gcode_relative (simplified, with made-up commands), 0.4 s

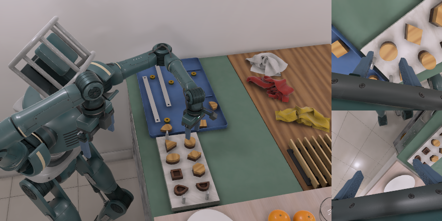R 325 -136 443, 0 0 -100, 0 100 0, 110. L 440 326 107, 0 -1 -100, -19 -98 1, 57. Base. Camera 837 -689 1239, -34 65 -68, 88 47 0

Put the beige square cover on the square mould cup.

T2 G91 G1 X-9.8 Y101.2 Z-12.6 A-0.2 B-0.5 C-30.4 S57.1
